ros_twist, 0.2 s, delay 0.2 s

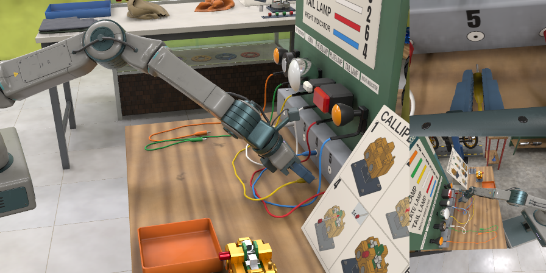R 761 -412 29, 68 -20 -71, -26 -97 3, 11. Camera 127 -1277 639, 36 83 -43, 91 -41 -3

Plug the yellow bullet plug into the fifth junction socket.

twist: {linear: {x: 0.000, y: -0.001, z: -0.003}, angular: {x: 0.00, y: 0.00, z: 0.00}}
gripper: {position: 0.024}
